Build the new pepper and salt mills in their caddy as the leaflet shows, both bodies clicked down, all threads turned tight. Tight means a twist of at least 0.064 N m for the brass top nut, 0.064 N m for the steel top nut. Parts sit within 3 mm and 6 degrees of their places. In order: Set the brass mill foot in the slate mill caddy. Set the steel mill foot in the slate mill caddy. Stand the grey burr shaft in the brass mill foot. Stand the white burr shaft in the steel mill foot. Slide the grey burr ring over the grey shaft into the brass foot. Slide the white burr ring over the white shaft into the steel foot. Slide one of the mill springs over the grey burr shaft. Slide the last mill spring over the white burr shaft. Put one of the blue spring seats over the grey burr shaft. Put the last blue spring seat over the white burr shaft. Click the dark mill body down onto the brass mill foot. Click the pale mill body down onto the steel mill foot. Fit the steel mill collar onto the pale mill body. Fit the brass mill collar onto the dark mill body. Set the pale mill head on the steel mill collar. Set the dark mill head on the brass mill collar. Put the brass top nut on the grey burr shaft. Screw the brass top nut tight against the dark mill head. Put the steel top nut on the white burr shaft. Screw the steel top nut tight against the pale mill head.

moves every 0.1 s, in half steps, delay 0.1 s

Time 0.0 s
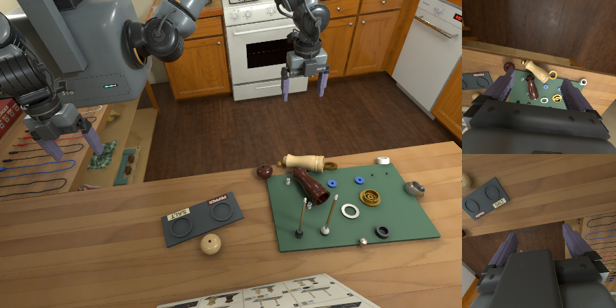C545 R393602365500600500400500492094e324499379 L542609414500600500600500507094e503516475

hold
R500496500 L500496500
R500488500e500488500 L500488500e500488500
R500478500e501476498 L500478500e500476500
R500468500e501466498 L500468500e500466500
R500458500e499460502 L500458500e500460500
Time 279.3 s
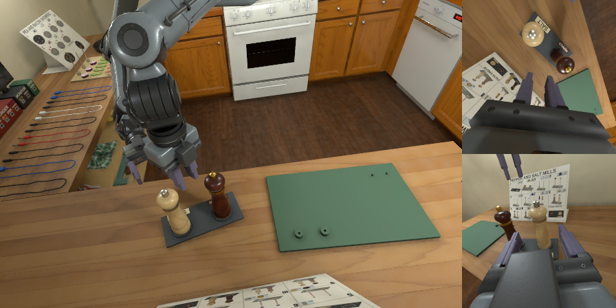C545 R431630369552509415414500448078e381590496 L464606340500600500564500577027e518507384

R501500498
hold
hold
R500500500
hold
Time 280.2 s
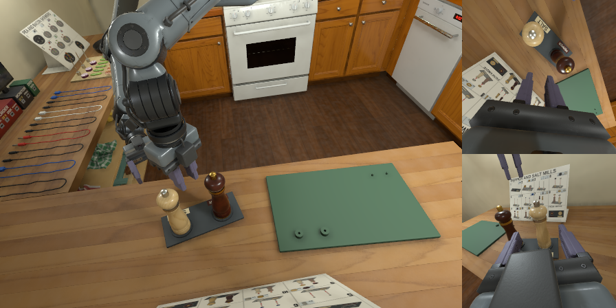C545 R431630369552509415415500448078e381590496 L464606340500600500564500577027e517507384

done
